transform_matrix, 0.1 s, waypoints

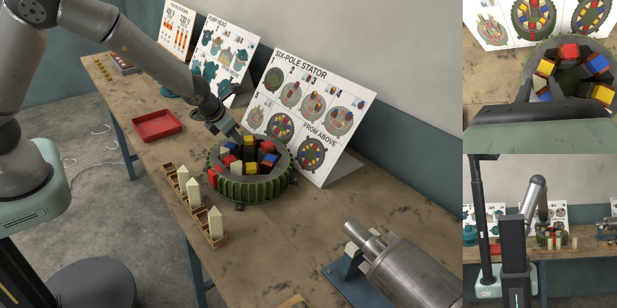R 623 -183 105, 52 0 -85, 0 -100 -1, 35. Camera 222 -854 656, 39 68 -62, 86 -52 -3
matrix: 0.852 0.000 0.523 0.623 -0.002 -1.000 0.004 -0.183 0.523 -0.005 -0.852 0.105; gripper: 0.035

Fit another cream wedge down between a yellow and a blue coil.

matrix: 0.857 -0.001 0.516 0.623 -0.002 -1.000 0.001 -0.183 0.516 -0.002 -0.857 0.105
